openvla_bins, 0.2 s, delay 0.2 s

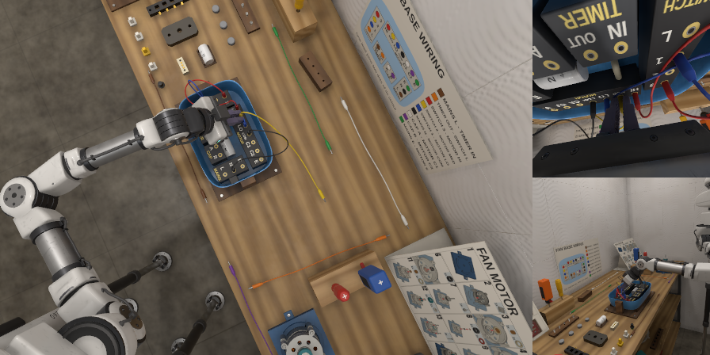R -77 -163 1024, 60 -21 77, -43 -90 8, 8. Base. Camera 1943, 0 -9 -100

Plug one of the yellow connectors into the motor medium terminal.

128 128 128 128 128 128 53 128 128 128
